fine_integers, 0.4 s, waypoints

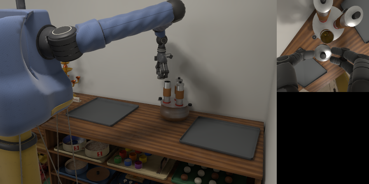R 870 -368 307, 1 0 -100, -74 -68 -1, 44, tips 0 -35 160, 15 31 160, -15 32 160. Base. Camera -838 -1066 823, 84 43 -32, 46 -89 -1
87050,-36810,30750,-28718,12592,-66,4395,0,-3497,15958,1517,3145,16047,-1517,3151,16034,0,0,0

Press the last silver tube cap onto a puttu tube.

88186,-39488,29291,-28435,13372,-146,2922,0,-2029,15395,1517,1803,15513,-1517,1803,15497,2,-3,0
